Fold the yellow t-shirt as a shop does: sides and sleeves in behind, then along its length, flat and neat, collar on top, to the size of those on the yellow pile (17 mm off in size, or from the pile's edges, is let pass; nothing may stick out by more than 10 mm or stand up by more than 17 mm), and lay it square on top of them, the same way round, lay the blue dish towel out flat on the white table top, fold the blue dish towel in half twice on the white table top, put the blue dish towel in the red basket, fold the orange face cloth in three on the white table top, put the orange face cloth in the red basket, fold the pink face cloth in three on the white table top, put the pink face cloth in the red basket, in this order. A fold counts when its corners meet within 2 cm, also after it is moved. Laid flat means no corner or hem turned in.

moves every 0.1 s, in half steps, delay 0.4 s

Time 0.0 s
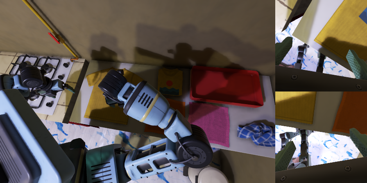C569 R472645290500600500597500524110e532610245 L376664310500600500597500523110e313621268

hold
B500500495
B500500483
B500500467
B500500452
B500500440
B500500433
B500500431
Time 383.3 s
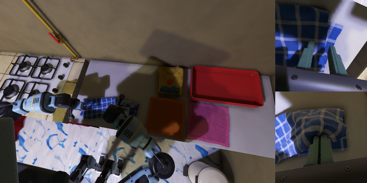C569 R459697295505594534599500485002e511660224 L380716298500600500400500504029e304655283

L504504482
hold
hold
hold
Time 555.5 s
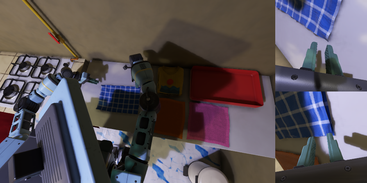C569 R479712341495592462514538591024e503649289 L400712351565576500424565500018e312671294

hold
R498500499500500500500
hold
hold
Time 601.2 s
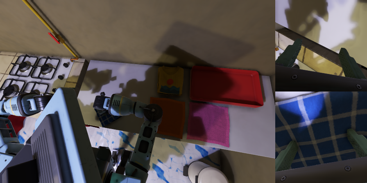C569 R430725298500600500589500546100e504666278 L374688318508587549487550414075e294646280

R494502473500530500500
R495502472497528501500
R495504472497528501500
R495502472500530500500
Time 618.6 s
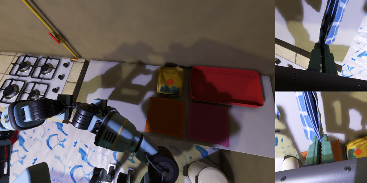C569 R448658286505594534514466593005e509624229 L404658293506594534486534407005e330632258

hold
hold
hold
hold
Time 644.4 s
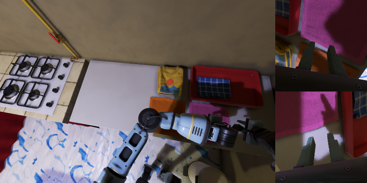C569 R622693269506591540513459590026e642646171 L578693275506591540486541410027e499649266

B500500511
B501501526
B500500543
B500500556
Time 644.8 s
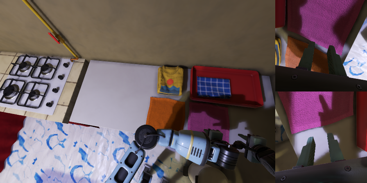C569 R618693250506591541513459590026e639646156 L575693256506591541486541410027e496649251

B500500564
B499500566
B499500563
B500500553
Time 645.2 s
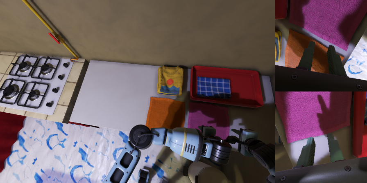C569 R612694257503591540509459591026e637646166 L569694261504591541491541409027e488649250

B500500539
B500500523
hold
hold
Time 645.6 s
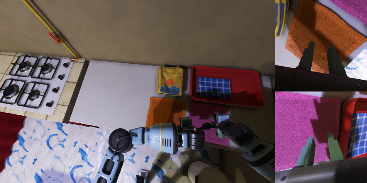C569 R587694276496591540491460591026e629646192 L543694272496591541508541409027e466649246

hold
hold
hold
R489506495502504501534 L490506502502504501534
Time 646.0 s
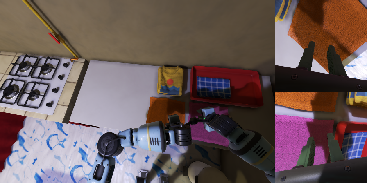C569 R572694284492591540482460590026e624646202 L529693276492591540518541410027e457649243

R478512490504508500500 L479512504504508500500
R466518487506512501500 L466518507506512501500
R458520486508514501500 L459522508508514501500
R455524482511516500500 L459524508509516500500
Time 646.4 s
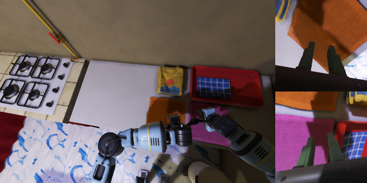C569 R573694284492591540482459590026e624646202 L530693275492591540517541410027e458649243

R455524482511516500500 L459526508509516500500
R455524482510516502500 L459526508509516500500
R456526480508516501500 L457528507508516501500
R458530481509514500500 L460530506508514501500
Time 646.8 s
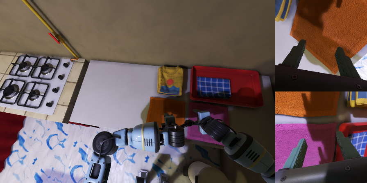C569 R568696282494590544489456589060e623648203 L524696277494590544511544411061e449651244

R461532485507514499500e474518519 L463532503506514501500
R464534484506512501500e472518518 L464536501506512501500
R465536484506512501500 L467536500507510499500
R467542485504510500500 L470542498505510498500
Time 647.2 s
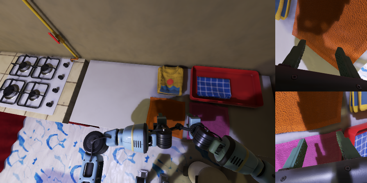C569 R557702278500586551501449586060e619652205 L514703278501586551499551414061e437654244

R471542487504508500500 L474542499504510500500e467514491
R482536492 L483536499
R493526497500502500500 L494526499
R500514500 L498514499
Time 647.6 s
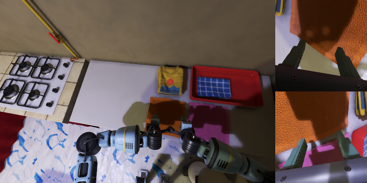C569 R549710274506583555509444583060e614657209 L507710279506583555492556417061e427657243

L500504500
hold
hold
R500502500
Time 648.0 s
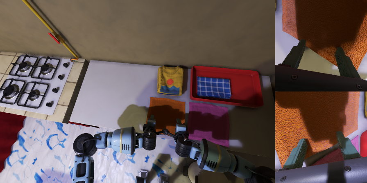C569 R545717272508582557512443581060e610662211 L503717279508582557488557419061e423660241

L499502502
R500502500
R501502503
L502502501
R500502500
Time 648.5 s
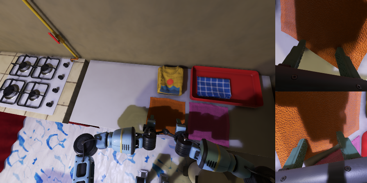C569 R545718272508582556512443581060e609663211 L503718279508582557488557419061e423661241

R500504500
hold
R499502502
hold
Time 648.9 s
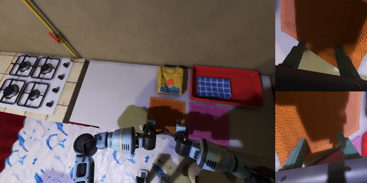C569 R545719273508582556512443581060e609663211 L503718279508582557488557419061e423661241

hold
hold
R501502498 L498502499
R501502494 L498502495
R499504488 L499504488
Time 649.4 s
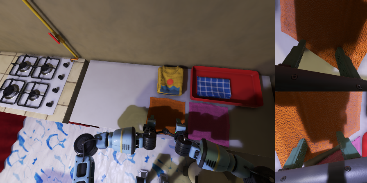C569 R545719273508582556512443581060e609663211 L503719279508582557488557419060e423661241

R497506483 L497504483
R497508481 L497506481
R497508481 L497510481
R497510481 L497510481
R498512479 L496512479
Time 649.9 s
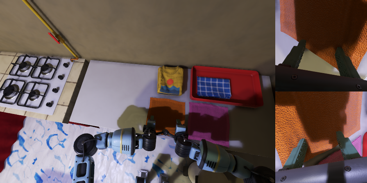C569 R544719271508582557512443581060e610663210 L503719277508582557488557419060e422661241

R497514481 L496514480
R498516484 L496514485
hold
L498514495
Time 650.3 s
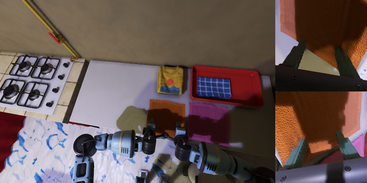C569 R544719268508582557512442581059e610664210 L502719274508582557488558419060e422662241

L497514497
hold
hold
R499512493 L498512495
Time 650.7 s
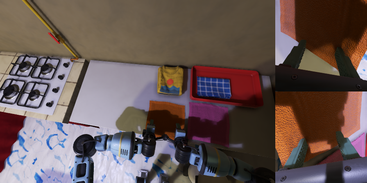C569 R544719266508581557512442581058e611665209 L502719271508581557489558419059e421663241

R499510488 L497510492
R500510485 L495508487
R499510482 L495508482
R498510484 L496508485
R499510488 L498510490
L498510495
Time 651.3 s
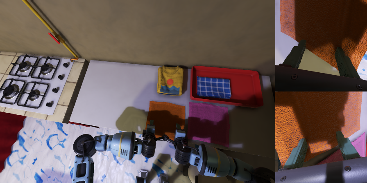C569 R543719265508582557512442581059e611665209 L502719271508582557488558419059e421663241

hold
hold
R501498494500500500511 L497498497500502500510
R503486488504502500500 L494488493502502501500
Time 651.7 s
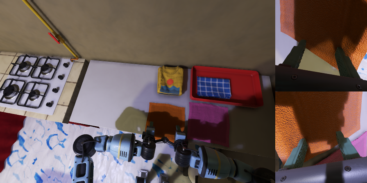C569 R543719262508582557512442581059e611665209 L501719268508582557488558419060e421663240

R504480476510502498500 L490480482512502499500
R507478466517500497500 L485480469519500497500
R506484457521500496500 L482484461521500498500
R506494452523500497500e510512487 L481492459523500497500
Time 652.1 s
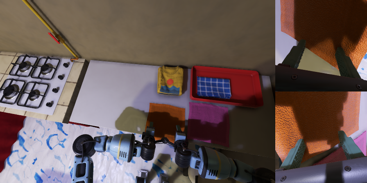C569 R543718261508581557512442581070e611665208 L501718267509581557488558419068e420663240

R508500453525500498500 L482502457523500497500
R507504455526500496500 L482508457526500496500e502522495
R506514459526500496500 L484514462528500497500
R506520463526502496500 L484520467528500497500
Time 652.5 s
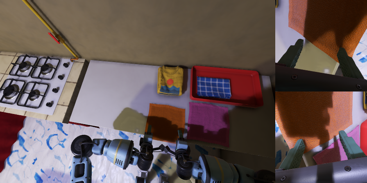C569 R544715253511573567511432572070e614666206 L498714261510573567488568428070e418663239

R507526470528502497500 L487526475526500496500
R505532478528500495500 L489532480527500494500
R505536489528500495500e486532492 L493536490528500495500
R505536498526500496500 L496536500528500497500e508540482
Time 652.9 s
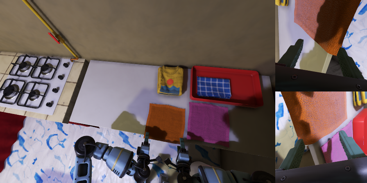C569 R546716245512560579509420560070e615671203 L494716253512560579490580440070e418668238

R504528506521500498500e490526489 L499528508521500496500e502536481
R500520509514500498500e495526487 L501522507514502498500e498528486
R499512506 Le497514492
R499504502503498499500 L499504502502500501500
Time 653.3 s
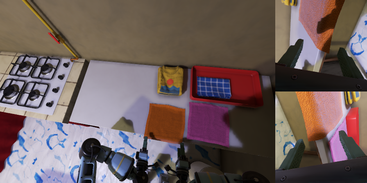C569 R547722240514543589507409542070e613679200 L492722249514543589493590458070e420677235

R500500500 L499500502
R502500501500500500500
hold
hold
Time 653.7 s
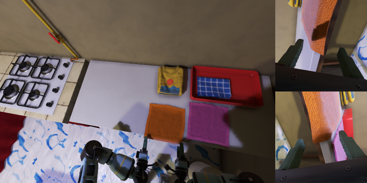C569 R547727241515532594505405531070e611684198 L492727250515532594494595469070e420683232

R499500506 L501500507
R501502513 L501500513501500498500e490506493
R502502521 L500502520e484508491
R500502524 L498502523e486506492
R499498526 L502498525500498500500
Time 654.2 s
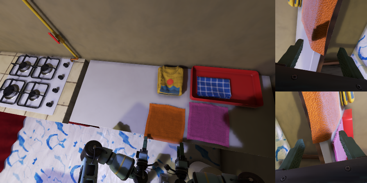C569 R548727241514531594505405531070e611684198 L492727250514532594494595469070e420683232

R500492524 L501494522501498498500
R500486515 L501486513
R501478503 L498478504
R500474496 L500474496
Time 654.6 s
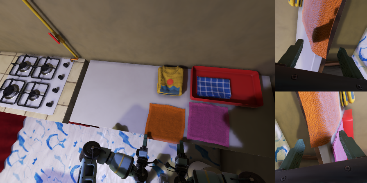C569 R548727245514532594505405531070e611683199 L492727254514531594495595469070e417684231

R500474491 L499474493
R498476490 L498474490
R498476490e499490506 L498476490
R499480493 L499482493
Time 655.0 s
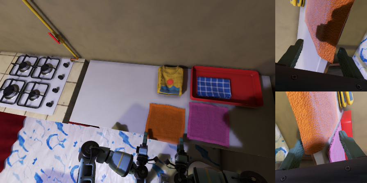C569 R548725249514532594505405531070e612681200 L492725257514531594496595469070e416682231

R500486496 L500486496
hold
R500498500 L501498498
hold
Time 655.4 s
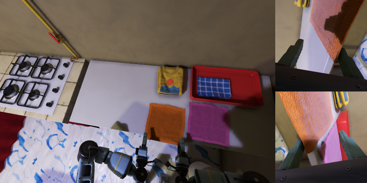C569 R547719247514532594505405531070e613679201 L491719255514531594496595469070e416681232

hold
R500502500502502501494 L500502500500500500494
R501504498 L500504500
R499506497500500500494 L500506500500500500494
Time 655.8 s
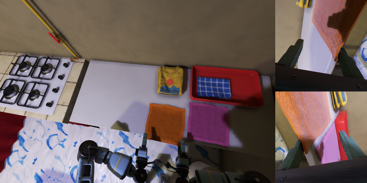C569 R547717246514532594505405531070e613678201 L492717254514531594496595469070e415680232

R498506499 L501506498500500500494
R498506499500500500494 L501506498e504496502
R500506500 L500506500500500500494
R500506500500500500494 L500506500
R501508498 L498508499500500500494
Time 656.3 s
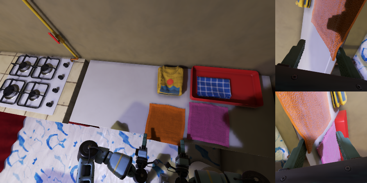C569 R547718246515531594505405531059e612679201 L492718255514531594496595470063e416681232

R501506498500500500494 L498506499
R500506500 L498506499500500500494
R500504500500500500494 L501504498
R498504499 L500504500500500500494
